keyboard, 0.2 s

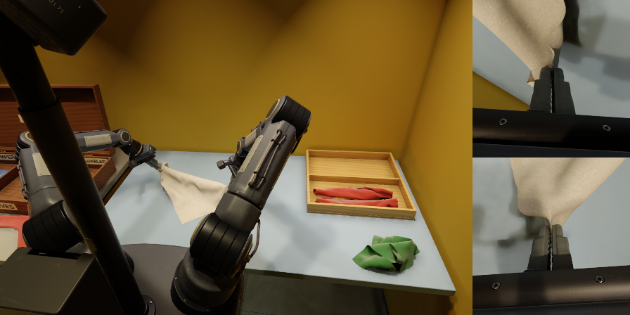R -66 766 943, -32 91 25, -39 -37 84, 2. L -401 764 1094, 44 85 28, -89 45 5, 2. Base. Camera 1634, -4 56 83, 100 7 0

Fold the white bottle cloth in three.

R> d8 f17 w16 i1 x2 L> d7 f17 w16 i2 x2
